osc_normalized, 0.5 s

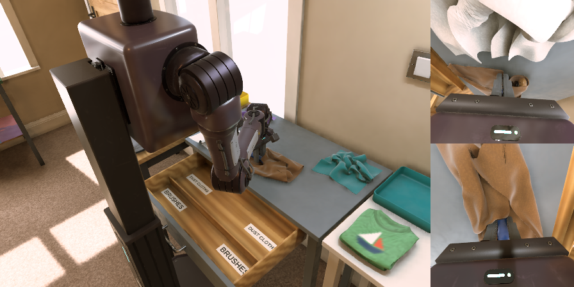R 428 14 820, 1 1 -100, -100 -1 -1, 22. L 420 120 823, 1 -54 -84, 100 -1 2, 2. Base. Camera -241 -683 1613, 45 67 -59, 78 -61 -10

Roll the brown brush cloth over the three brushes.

[-0.001, -0.005, 0.020, 0.000, -0.015, -0.009, 0.69, 0.013, 0.009, -0.010, 0.006, -0.002, 0.013, 0.95, 0.000, 0.000, 0.000]
